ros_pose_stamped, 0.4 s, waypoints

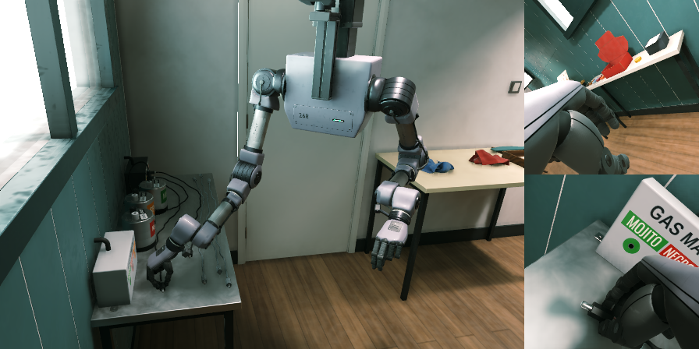R 497 -389 16, -1 5 -100, 66 -75 -4, 10, tips 14 33 124, 22 60 126, 5 57 125, -12 41 57, -27 39 53. L 290 283 201, 32 -1 -95, -94 14 -32, 34, tips 15 -23 124, 23 -72 125, 5 -72 125, -11 -40 66, -27 -38 60. Base. Camera 1312 387 878, -83 -41 -38, -45 89 3
right_pose: {position: {x: 0.4974, y: -0.3893, z: 0.0157}, orientation: {x: -0.936, y: -0.350, z: -0.005, w: 0.025}}
right_gripper: {position: 0.0103}
right_thumb: {thumb_x: 0.0140, thumb_y: 0.0332, thumb_z: 0.1245}
right_index: {index_x: 0.0216, index_y: 0.0600, index_z: 0.1262}
right_middle: {middle_x: 0.0050, middle_y: 0.0570, middle_z: 0.1252}
right_ring: {ring_x: -0.0116, ring_y: 0.0410, ring_z: 0.0572}
right_little: {little_x: -0.0274, little_y: 0.0385, little_z: 0.0528}
left_pose: {position: {x: 0.2904, y: 0.2829, z: 0.2011}, orientation: {x: -0.647, y: 0.745, z: -0.109, w: 0.121}}
left_gripper: {position: 0.0341}
left_thumb: {thumb_x: 0.0154, thumb_y: -0.0225, thumb_z: 0.1243}
left_index: {index_x: 0.0227, index_y: -0.0716, index_z: 0.1251}
left_middle: {middle_x: 0.0050, middle_y: -0.0717, middle_z: 0.1250}
left_ring: {ring_x: -0.0113, ring_y: -0.0400, ring_z: 0.0662}
left_little: {little_x: -0.0271, little_y: -0.0377, little_z: 0.0595}
base: {forward: 0.0000, left: 0.0000, turn_left: 0.000}

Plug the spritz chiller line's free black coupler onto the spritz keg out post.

right_pose: {position: {x: 0.4808, y: -0.4011, z: 0.0750}, orientation: {x: -0.925, y: -0.375, z: 0.046, w: -0.020}}
right_gripper: {position: 0.0000}
right_thumb: {thumb_x: 0.0182, thumb_y: 0.0642, thumb_z: 0.1114}
right_index: {index_x: 0.0196, index_y: 0.0412, index_z: 0.1190}
right_middle: {middle_x: 0.0050, middle_y: 0.0432, middle_z: 0.1183}
right_ring: {ring_x: -0.0116, ring_y: 0.0427, ring_z: 0.0557}
right_little: {little_x: -0.0273, little_y: 0.0394, little_z: 0.0510}
left_pose: {position: {x: 0.2900, y: 0.2833, z: 0.2014}, orientation: {x: -0.647, y: 0.745, z: -0.109, w: 0.120}}
left_gripper: {position: 0.0343}
left_thumb: {thumb_x: 0.0153, thumb_y: -0.0226, thumb_z: 0.1243}
left_index: {index_x: 0.0224, index_y: -0.0718, index_z: 0.1251}
left_middle: {middle_x: 0.0050, middle_y: -0.0715, middle_z: 0.1249}
left_ring: {ring_x: -0.0115, ring_y: -0.0399, ring_z: 0.0664}
left_little: {little_x: -0.0273, little_y: -0.0377, little_z: 0.0596}
base: {forward: -0.0002, left: -0.0001, turn_left: 0.000}
